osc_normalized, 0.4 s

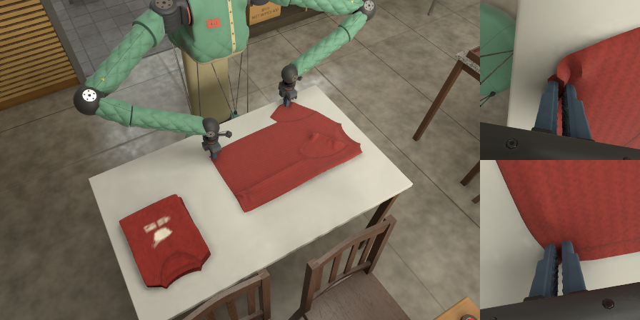R 564 -264 14, 0 1 -100, 100 3 0, 7. L 428 234 15, 0 0 -100, 100 3 0, 7. Base. Camera 1572 -616 1430, -53 26 -81, 46 89 -1

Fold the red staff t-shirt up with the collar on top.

[0.016, 0.002, 0.000, -0.013, 0.003, 0.000, 0.85, 0.017, -0.001, 0.000, -0.004, -0.007, -0.002, 0.86, 0.000, 0.000, 0.000]
